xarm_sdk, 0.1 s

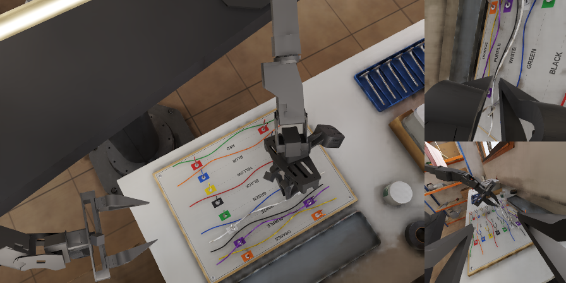R 443 -106 983, 39 89 -25, 91 -40 -2, 66. L 560 157 866, 47 -26 -84, -83 18 -52, 11. Camera 578 -54 1692, -24 18 -95, 63 78 -1
right.set_servo_cartesian([443.4, -106.2, 982.9, -175.9, -75.6, 62.2])
right.set_gripper_position(846)
left.set_servo_cartesian([559.9, 157.1, 866.5, -148.1, -7.5, -106.6])
left.set_gripper_position(139)

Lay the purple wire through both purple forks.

right.set_servo_cartesian([443.4, -106.2, 982.9, -175.8, -75.5, 62.2])
left.set_servo_cartesian([558.2, 156.7, 868.4, -149.2, -7.3, -106.8])
